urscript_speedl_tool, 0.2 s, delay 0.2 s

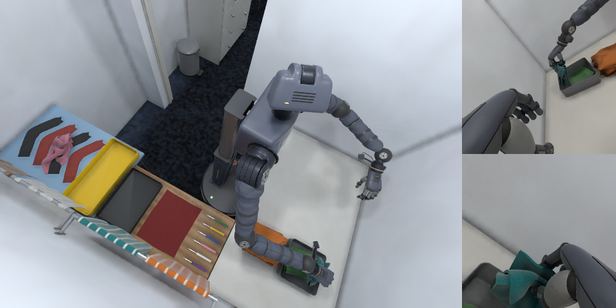R 608 1146 -169, 28 95 -14, 84 -31 -44, 6, tips 12 36 123, 21 57 126, 7 58 127, -13 53 121, -28 51 109. L 810 1007 229, -6 96 -27, 21 28 94, 48, tips 15 -16 124, 21 -79 125, 4 -78 125, -13 -79 121, -28 -81 109. Base. Camera 2085, 11 92 38, 99 -12 0

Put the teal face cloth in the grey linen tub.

speedl(in_tool([-0.004, -0.039, 0.075, 0.00, 0.00, 0.00]), a=5) # right
rq_move(255) # right
set_thumb([0.000, 0.000, 0.000]) # right
set_index([0.000, 0.000, 0.000]) # right
set_middle([0.000, 0.000, 0.000]) # right
set_ring([0.000, 0.000, 0.000]) # right
set_little([0.000, 0.000, 0.000]) # right
speedl(in_tool([0.000, 0.000, 0.000, 0.00, 0.00, 0.00]), a=5) # left
rq_move(128) # left
set_thumb([0.000, 0.000, 0.000]) # left
set_index([0.000, 0.000, 0.000]) # left
set_middle([0.000, 0.000, 0.000]) # left
set_ring([0.000, 0.000, 0.000]) # left
set_little([0.000, 0.000, 0.000]) # left
set_base([0.000, 0.000, 0.00])
